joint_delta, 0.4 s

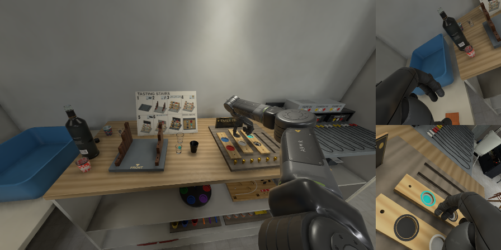R joints 114 69 -125 57 69 -93 108, 392 -719 86, 0 0 -100, -53 -85 0, 66, tips 15 6 125, 24 87 126, 6 87 125, -10 40 66, -21 39 60. L joints 92 70 -44 118 89 -94 31, 403 299 308, 8 -3 -100, -96 26 -9, 36, tips 16 -21 124, 23 -72 125, 6 -72 126, -10 -40 66, -22 -39 60. Torso joints 283. Base. Head -37 29. Camera 88 -56 517, 67 -53 -51, -60 -80 3

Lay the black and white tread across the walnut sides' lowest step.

R442505528506499527524501t500500500i500500500m500500500r500500500l500500500 L507500496498502499500501t500500500m500500500r500500499l500500500 T498 B500500500
